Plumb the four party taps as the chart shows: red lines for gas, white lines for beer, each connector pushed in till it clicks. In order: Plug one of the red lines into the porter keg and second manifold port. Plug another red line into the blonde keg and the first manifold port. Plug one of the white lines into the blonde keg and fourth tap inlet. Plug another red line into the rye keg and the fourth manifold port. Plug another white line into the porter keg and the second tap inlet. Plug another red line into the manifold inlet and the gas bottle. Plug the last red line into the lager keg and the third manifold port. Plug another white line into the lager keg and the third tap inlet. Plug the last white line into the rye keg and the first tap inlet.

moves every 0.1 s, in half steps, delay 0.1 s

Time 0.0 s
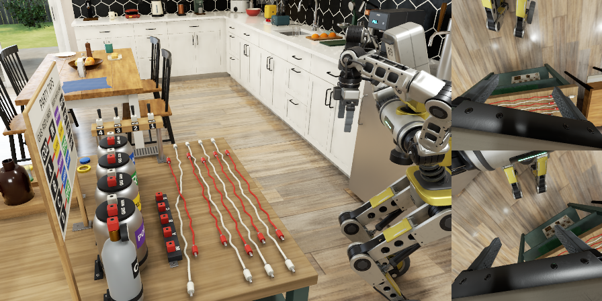C527 R620610600500600500489500401110e652574661 L597616531500600500489500401110e648580483

hold
L499500499
L490502496498502507500
L475506488497504514500e510498499
L458510476492506524500e517496498
L441510465489512532500e521496496
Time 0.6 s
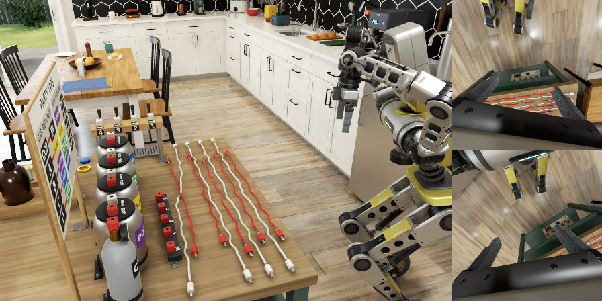C527 R620610600500600500489500401110e652574661 L595617530495600499488498401110e649580483

L430506453483518541500e527498494
L421498443476522548500e533498491
L415488431469530552500e537498490
L414478424459538553500e543500490
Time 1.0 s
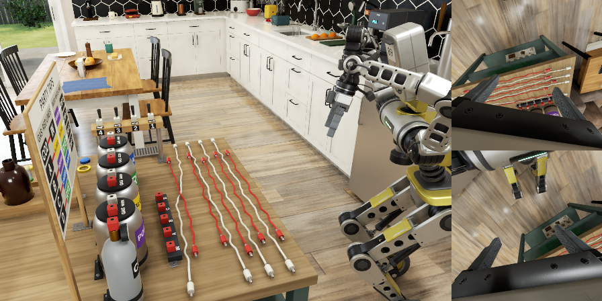C527 R620610600500600500489500401110e652574661 L580618521466594490479482404110e654580482

L420466422449544554500e546502490
L430456429441548551500e548504490
L444452438432552545500e550506488
L457454452425556541500e550508488
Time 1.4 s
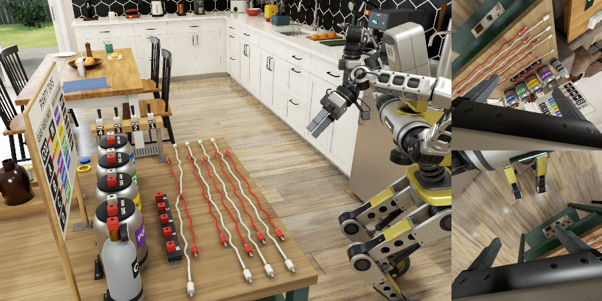C527 R620610600500600500489500401110e652574661 L563612505430567478466441427110e663580479

L472460471423558535500e550512486
L488472490423558529500e548514487
L501486504423556524500e547514488
L512498516427554519500e543516490
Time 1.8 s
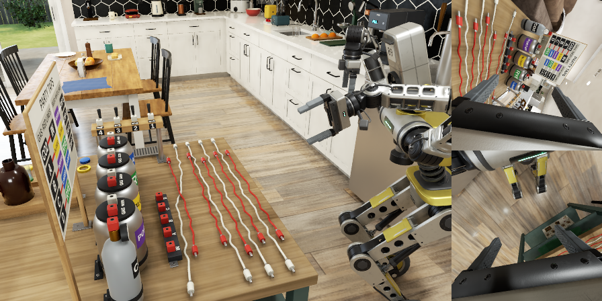C527 R620610599500600500489500401110e652575661 L557604498407534485468406487110e673582476

L519510526435550515500e537516490
L523520530442546511500e530516491
L526524530450540509500e526514492
L525524526460532508500e521512493
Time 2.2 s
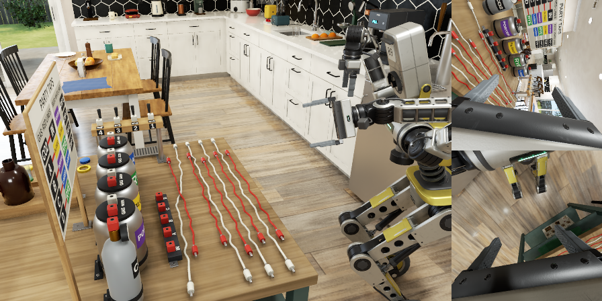C527 R620610600500600500489500401110e652574661 L560605503403521508485411543110e682586474

L521522522472524505500e516510496
L514516514483516502500
L507508507490508501500
hold
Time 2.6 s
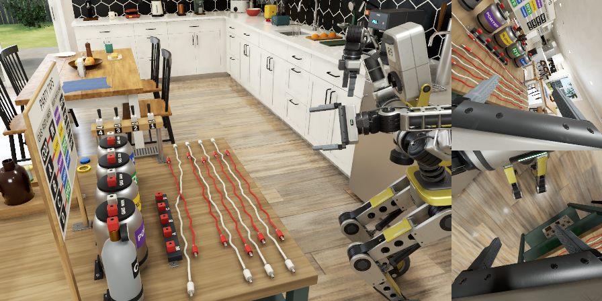C527 R620610600500600500489500401110e652574661 L565610507405520522499423564110e685588473

hold
hold
hold
L500496500501502501500
L501492499503504503500
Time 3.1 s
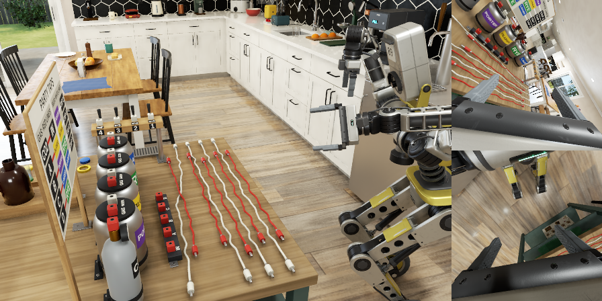C527 R620610600500600500489500401110e652574661 L565610508405520523500424565110e685588473

L503488494504508507500
L506482494507512510500
L507478493507514513500
L509478495505516514500
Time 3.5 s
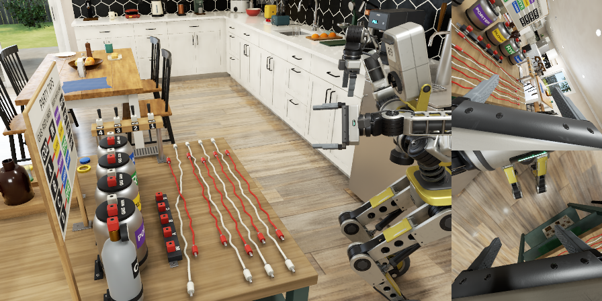C527 R620610599500600500489500401110e652574661 L566607507406514531509422562110e686592470

L511478497507522516500
L514480500507526519500e497564459
L517484506507528521500e490576454
L517490515504532521500e481580457
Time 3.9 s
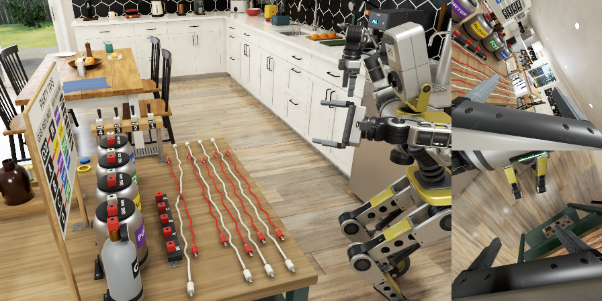C527 R620610600500600500489500401110e652574661 L569603507411500546529422555110e687603463

L518496524501536521500e471580461
L519504534498540521500e460578466
L522512546494544522500e446578472
L523520559488548522500e434574477
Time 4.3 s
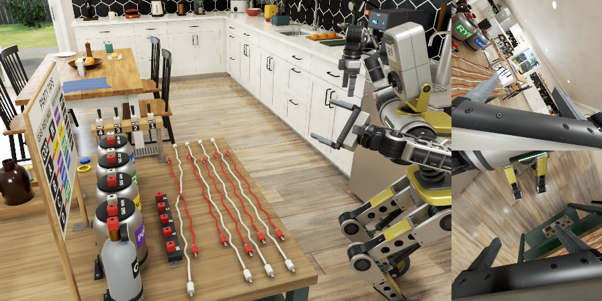C527 R620610599500600500489500401110e652574661 L573602512429487569555429543110e681620454

L524528571482552522500e421564484
L526538583477554522500e411554491
L529546588468554522500e408540499
L532552591463554522500e402526510
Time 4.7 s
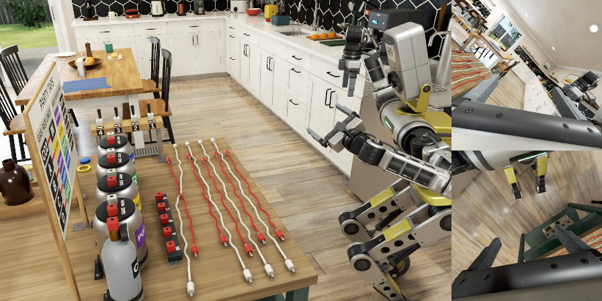C527 R620610599500600500489500401110e652574661 L578609528463490592580445526110e665634451

Re501498499 L533560590457554522500e399510519
L532568583450552523500e402496527
L531572576440550524500e402476536
L523574559437546521500e413460539
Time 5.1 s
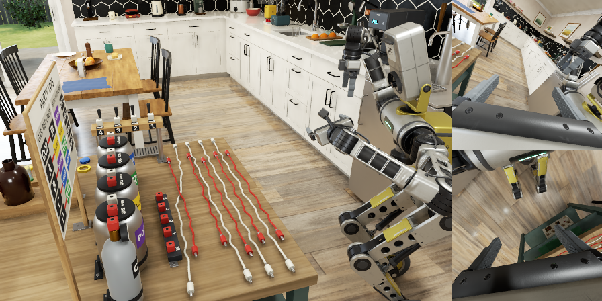C527 R620610599500600500489500401110e652574661 L586623547501520598594466506110e644637454

L515570539434540521500e423452543
L505566520433534522500e432444548
L497558503432528524500e446436548
L489544488432522524500e459430550
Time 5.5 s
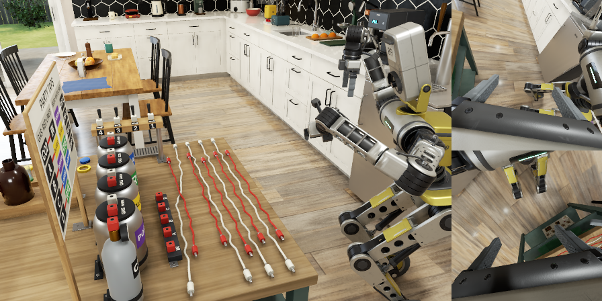C527 R620610600500600500489500401110e652574661 L588637554519565574598481492110e627627464

L482530476433516522500e468430550
L477516467436510520500e478434549
L475504463442506520500e486436546
L475494463447504520500e493442542
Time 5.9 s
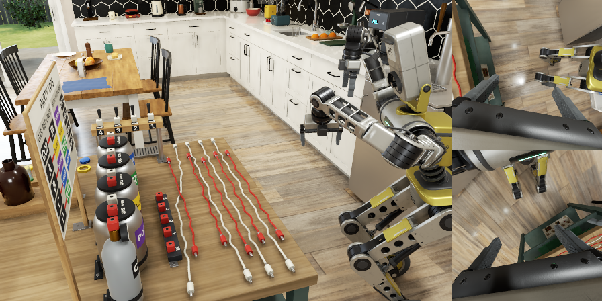C527 R620610600500600500489500401110e652574661 L584643548512594532599492487110e620612474

L478486463453500517500e499450537
L481482466460498516500e502458531
L485482473467498512500e502466526
L489484480476498509500e502474520
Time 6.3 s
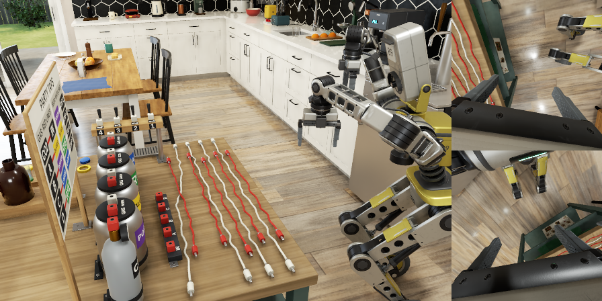C527 R620610600500600500489500401110e652574661 L579640541499600500599501488110e620602482

L493490487486498505500
L497494494494498503500
hold
L500500500
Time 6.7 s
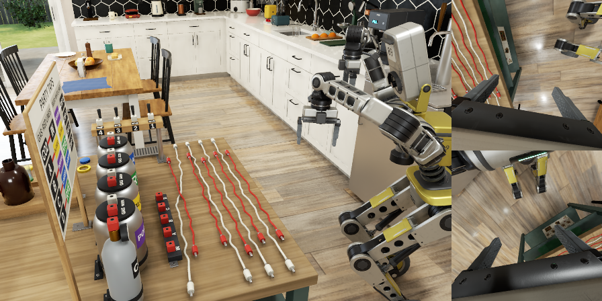C527 R620610599500600500489500401110e652574661 L578638538496599491599503490110e620598485

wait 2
R500496500 L500496500
R500486500e499488501 L500486500e501484501
R500472500e499472501 L500472500e501468501
R500460500e500460500 L500460500e500460500
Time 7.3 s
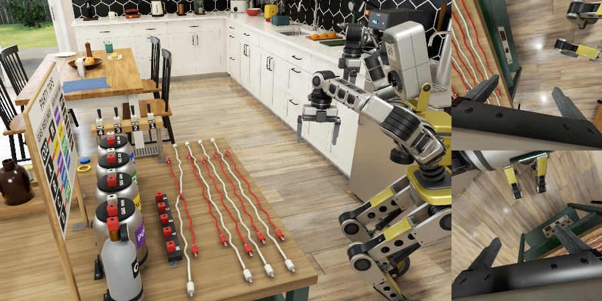C527 R620608599500600500489500401110e652573661 L578636538496600491599503490110e620597485

R500450500e500458497 L500450500e500456503
R500448500e500458497 L500450500e500456503
R500456500e499458499 L500456500e499458501
R500462500e500458500 L500460500e499460499
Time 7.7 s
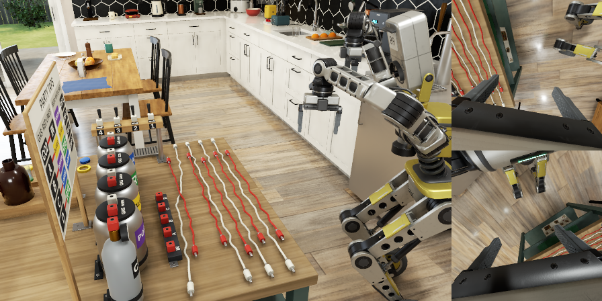C527 R620597600500600500489500401110e652565661 L578625538496600491599503490110e620588485

R500460500e500458500 L500458500e500458500
R500458500e500458500 L500460500e500458500
R500458500e500458500 L500460500e500458500
R500460500e500458500 L500460500e500458500
